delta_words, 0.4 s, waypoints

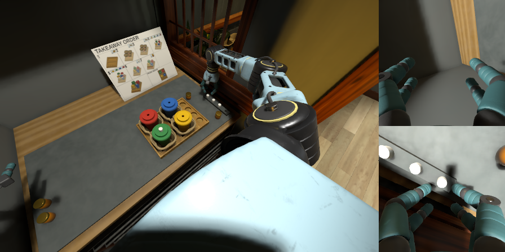R 122 565 630, 0 100 0, -94 0 35, 30, tips 19 -23 132, 19 23 131, -19 23 131, -19 -23 131. L -542 347 123, -45 30 84, -2 94 -35, 83, tips 19 50 131, 19 -49 131, -19 -50 131, -19 50 131. Base. Head -45 57. Camera 1476, 0 84 54, 100 0 0

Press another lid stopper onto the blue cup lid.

R down 21 tipaway 0t500500500i500500500m500500500r500501500 L tipaway 0t500501500r500500500 B500500500 E501500
